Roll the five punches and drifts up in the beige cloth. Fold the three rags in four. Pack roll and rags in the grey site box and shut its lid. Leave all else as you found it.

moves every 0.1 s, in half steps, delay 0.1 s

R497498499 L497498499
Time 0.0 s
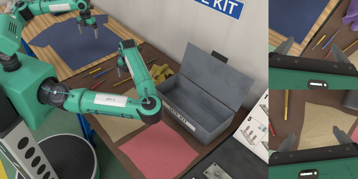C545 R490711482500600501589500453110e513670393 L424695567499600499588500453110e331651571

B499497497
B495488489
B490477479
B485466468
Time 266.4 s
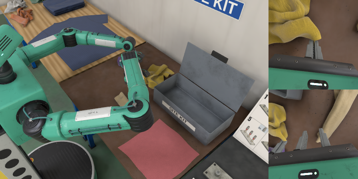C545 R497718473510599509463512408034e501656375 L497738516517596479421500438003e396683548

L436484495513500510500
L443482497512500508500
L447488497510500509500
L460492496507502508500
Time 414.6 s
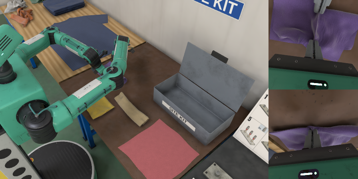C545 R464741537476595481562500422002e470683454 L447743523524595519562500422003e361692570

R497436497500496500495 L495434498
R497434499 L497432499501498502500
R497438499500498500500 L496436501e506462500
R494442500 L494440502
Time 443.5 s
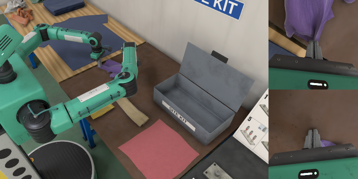C545 R489744529499600500435500424003e487676436 L436745552500600499461499408002e345690575

R496436480503506503500 L502436495497508497500
R495432481503506503500 L502434495497508499500
R494434479503504503500 L502432495497508499500
R494436479503504501500 L500436496497510499500
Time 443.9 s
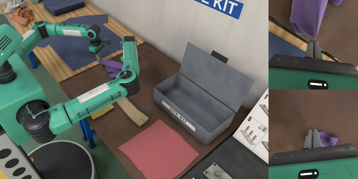C545 R488730525498600503432501427003e490669430 L436732552503600497455499411002e345686575

R494438479501504502500 L500436496499510498500e504470500
R491442478501504502500 L500442496499510498500
R490444476501504504500 L500442494499510498500
R489440477503504503500 L499442492499512498500
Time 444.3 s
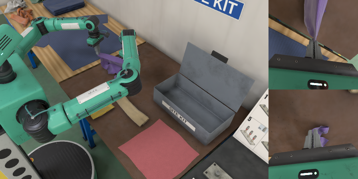C545 R486717521497600504430501429003e491662424 L437718551504600496449498414002e345679575

R488440475503504501500 L499440492499512498500
R485438472501504502500 L494438491499512498500
R483440472501504502500 L494442490499512498500
R482444471501504502500 L493444488500512500500e505468496
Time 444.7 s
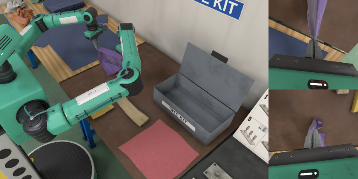C545 R483704515495600506428501431003e493656419 L436705550505600494441498419002e346674575

R480446471501504504500e500472478 L493446488500512500500e502460495
R479450469501504502500 L493448488499512498500e496456495
R477454470503504501500 L490454487499512498500
R475460469501504502500 L489460487501510497500
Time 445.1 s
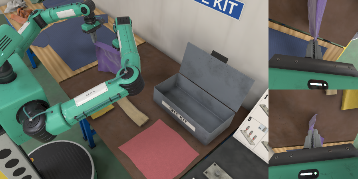C545 R479692509494600508426501433003e493650413 L435693548505600493434498425002e346666574

R475462469501504502500 L488466485500508500500e499476496
R467466466501504502500 L482466481500508500500e490466495
R460466460501504502500 L475464475499508498500e486472497
R457468457501502502500 L469466471499510498500e487484499
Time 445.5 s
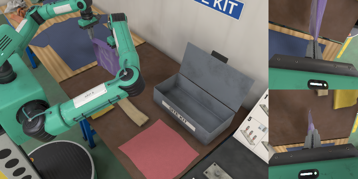C545 R473684503493599509424500436003e493645407 L432685545506600493429499430002e344660573

R457468457501502502500 L467470470500508500500e485486500
R458470459501502502500 L469472469500508500500e481476497
R459474460501502502500 L469474469500508500500e476468494
R465478465501502502500 L469478471500506500500
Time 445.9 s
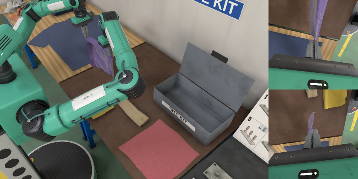C545 R463677494492599510422500437003e493641401 L426678539506599492424500435002e340655573

R469480469501502502500 L473480476500504500500
R476486477501502502500 L483486483500504500500
R485492484 L489492489
R493496492 L493496494
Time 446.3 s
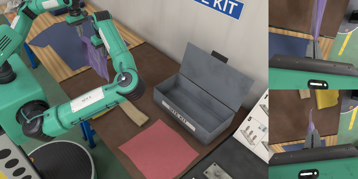C545 R456673488491599511421500438003e493639396 L420674534506599492422500438002e336651572

hold
hold
hold
hold
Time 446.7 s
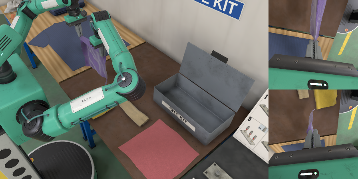C545 R455673487491599511421500438003e493639396 L419674533506599492422500438002e336651572

hold
hold
hold
hold
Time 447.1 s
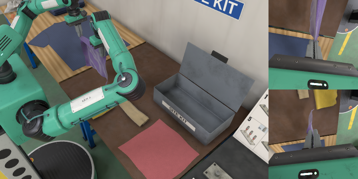C545 R455673487491599511421500438003e493639396 L419674533506599492422500438002e336651572

hold
hold
hold
hold
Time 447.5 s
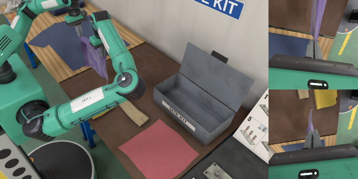C545 R455673487491599511421500438003e493639396 L419674533506599492422500438002e336651572

hold
hold
R492504490 L492504490
R485510484 L484510482
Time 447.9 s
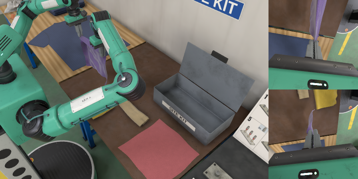C545 R455673487491599511421500438003e493639396 L419674533506599492422500438002e335652573

R479516478 L479516478
R474520478 L476522477
R481522484 L480524482
R490520491 L490522491
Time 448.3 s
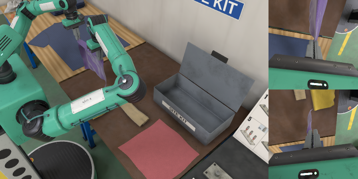C545 R451677483491599511421500438003e494640394 L415677529506599492422500438002e333653573

R503520501 L503518501
R514518509 L514516509e503502501
R521516515 L521514515e509504501
R524514518 L524514518e512508502
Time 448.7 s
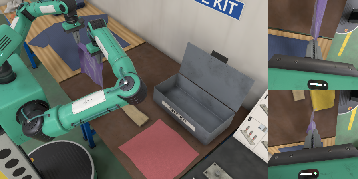C545 R452681484491599511421500438003e495643394 L416682530506599491422499438002e332655574

R527516519 L527516519e516512502
R530518521 L530516521e518510502
R530520521 L530518522
R530520522 L531520524
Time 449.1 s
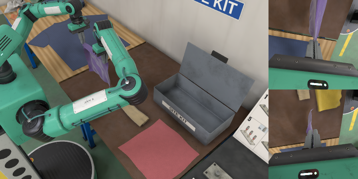C545 R458685488491599511421499438003e496646396 L422686534506599491422500438002e336656574

R534522525 L532522526
R534526527e502516516 L534524527
R534526527e500512517 L536526527
R536526527 L536524527
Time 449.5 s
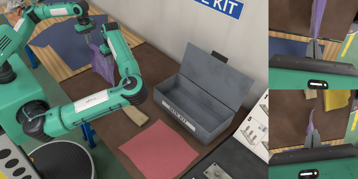C545 R465691494491599511421499438003e496649400 L430692540506599492422499438002e340659574

R536526527 L534524527
R534526525 L534528525
R534528527 L534528527
R534530525 L534528527
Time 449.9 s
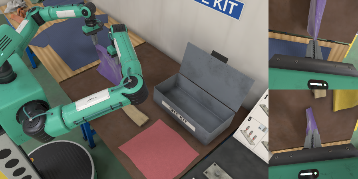C545 R474697501491599511421499438003e497653404 L438698547506599492422500438002e346662574

R533530524 L534530525
R531532524 L533530524e528512495
R528530521 L528530521e522510496
R524530518 L523528519e520514496
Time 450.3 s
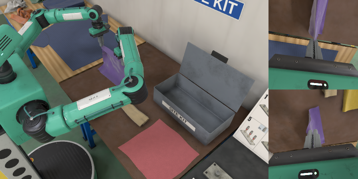C545 R482705508491599511421499438003e497658409 L447706553506599492422500438002e352666573

R521532515 L521532515e520518496
R518534514 L520534513e520518496
R518538512 L518536514e520518496
R518536512 L518536512e514518497
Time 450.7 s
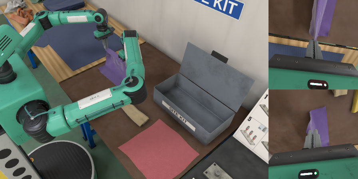C545 R487712511491599511421499438003e496661412 L451713557506599492422500438002e355668572

R514534509 L514534509
R512530508 L512528508
R507520506 L509520505
R503512503 L503514503
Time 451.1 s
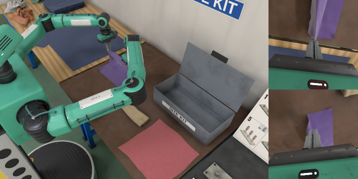C545 R490720514491599511421499438003e496666414 L455721560506599492422500438002e358672572

R502504499
R501500497 L499498498
hold
hold
